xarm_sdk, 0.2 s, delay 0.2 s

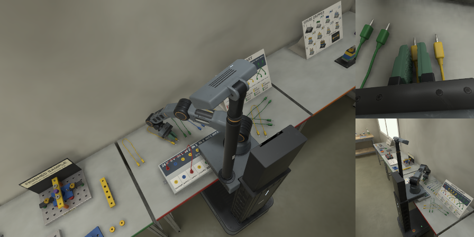R 376 266 23, -77 -38 -51, -44 90 0, 12. Base. Camera -374 478 1287, 56 -20 -81, -50 -85 -13
arm.set_servo_cartesian([376.0, 265.5, 23.1, -179.5, -59.4, -154.4])
arm.set_gripper_position(107)
base.move(0.0, 0.0, 0.0)

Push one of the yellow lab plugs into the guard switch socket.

arm.set_servo_cartesian([374.8, 265.9, 77.6, -179.5, -59.4, -154.4])
arm.set_gripper_position(0)
base.move(0.1, 0.0, 0.0)
